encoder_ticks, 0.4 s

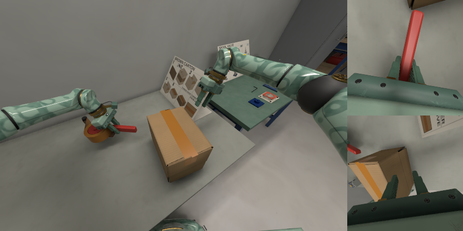R joints 98 29 -91 62 -97 104 -22, 572 -158 213, -20 38 -90, 32 -85 -43, 36. L joints 87 47 -97 76 -95 80 -100, 539 264 86, -7 -36 -93, -99 16 1, 22. Torso joints 313. Base. Head -3 46. Camera 156 -4 570, 69 -4 -72, -5 -100 0
3157,2383,1009,2759,944,3236,1796,36,3034,2583,948,2911,968,2960,916,22,313,0,0,2048,2013,2570

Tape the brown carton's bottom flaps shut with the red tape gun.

3157,2383,1009,2759,944,3236,1795,36,2962,2545,949,2844,969,2895,902,0,313,0,0,2048,2013,2569
